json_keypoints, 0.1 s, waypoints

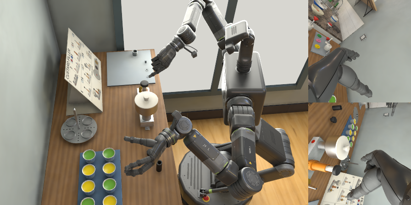R 446 -13 281, 73 -6 -68, 11 99 2, 71, tips 15 -13 123, 15 103 125, 6 44 74, -10 40 66, -21 40 59. L 475 559 400, 98 19 2, 18 -98 3, 96, tips 15 12 123, 21 -106 124, 4 -106 125, -13 -107 122, -28 -104 102. Base. Camera 342 1149 1302, 6 -68 -73, -99 -10 1
{"right": {"points": [357.7, -5.3, 362.2, 440.9, -58.1, 279.9, 450.5, 32.6, 282.0], "thumb": [14.9, -12.7, 122.6], "index": [15.2, 103.1, 124.6], "middle": [5.7, 44.0, 74.0], "ring": [-10.0, 40.1, 66.0], "little": [-21.2, 39.6, 58.9]}, "left": {"points": [357.0, 536.7, 397.4, 485.6, 502.0, 401.4, 464.2, 616.0, 398.3], "thumb": [15.1, 12.0, 123.1], "index": [21.1, -105.7, 124.2], "middle": [4.0, -106.2, 125.3], "ring": [-12.5, -106.9, 121.5], "little": [-28.1, -104.4, 102.2]}, "base": [0.0, 0.0, 0.000]}

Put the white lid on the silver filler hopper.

{"right": {"points": [356.7, -14.7, 364.0, 439.3, -68.5, 281.6, 449.2, 22.4, 282.9], "thumb": [14.9, -12.6, 122.7], "index": [15.2, 105.8, 123.3], "middle": [5.7, 44.0, 74.2], "ring": [-10.1, 41.0, 65.5], "little": [-21.4, 38.8, 59.7]}, "left": {"points": [357.7, 536.9, 396.7, 486.3, 502.3, 401.3, 464.8, 616.3, 397.5], "thumb": [15.0, 11.9, 123.1]}, "base": [-0.3, 0.3, 0.000]}
